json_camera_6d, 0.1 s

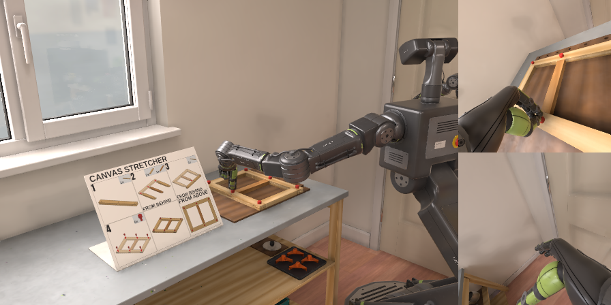R 853 -219 2049, -78 60 20, 17 -10 98, 96, tips 15 -12 123, 21 106 124, 4 106 125, -13 107 122, -28 104 102. L 13 139 1765, 2 93 37, -4 37 -93, 0, tips 16 -44 122, 25 -51 126, 6 -49 124, -10 -42 60, -21 -40 55. Base. Camera 712, -2 -95 -30
{"right": {"position": [0.853, -0.219, 2.049], "rotation": [-0.603, -0.797, 0.028, 0.173, -0.096, 0.980], "gripper": 0.096, "thumb": [0.015, -0.012, 0.123], "index": [0.021, 0.106, 0.124], "middle": [0.004, 0.106, 0.125], "ring": [-0.013, 0.107, 0.122], "little": [-0.028, 0.104, 0.102]}, "left": {"position": [0.013, 0.139, 1.765], "rotation": [0.999, -0.003, -0.045, -0.041, 0.373, -0.927], "gripper": 0.000, "thumb": [0.016, -0.044, 0.122], "index": [0.025, -0.051, 0.126], "middle": [0.006, -0.049, 0.124], "ring": [-0.010, -0.042, 0.060], "little": [-0.021, -0.040, 0.055]}, "base": [0.000, 0.000, 0.000]}

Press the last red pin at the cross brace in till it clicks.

{"right": {"position": [0.851, -0.219, 2.049], "rotation": [-0.605, -0.795, 0.030, 0.173, -0.095, 0.980], "gripper": 0.096, "thumb": [0.015, -0.012, 0.123], "index": [0.021, 0.106, 0.124], "middle": [0.004, 0.106, 0.125], "ring": [-0.013, 0.107, 0.122], "little": [-0.028, 0.104, 0.102]}, "left": {"position": [0.015, 0.156, 1.768], "rotation": [0.999, -0.009, -0.049, -0.043, 0.364, -0.930], "gripper": 0.000, "thumb": [0.017, -0.055, 0.119], "index": [0.022, -0.044, 0.123], "middle": [0.006, -0.044, 0.122], "ring": [-0.010, -0.042, 0.058], "little": [-0.022, -0.041, 0.053]}, "base": [0.000, 0.000, 0.000]}
